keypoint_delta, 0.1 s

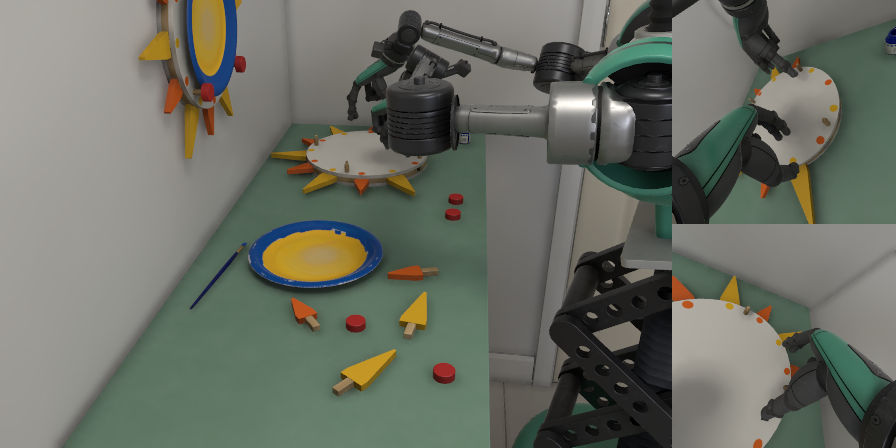R 71 521 1542, 9 99 -6, -81 11 58, 96, tips 15 -9 124, 24 103 125, 6 102 126, -10 40 66, -22 39 60. L 118 527 1362, 0 100 1, 51 1 -86, 43, tips 15 -18 124, 24 -76 126, 6 -76 125, -10 -40 66, -22 -39 60. Base. Camera 603, -1 46 89, 100 3 0

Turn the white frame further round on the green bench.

R458501501494493477518504504t501496499i500503499m500504500r500500500l500500499 L488502493504501510492500490t500500500i500500500m500500500r500500500l500500500 B500500500
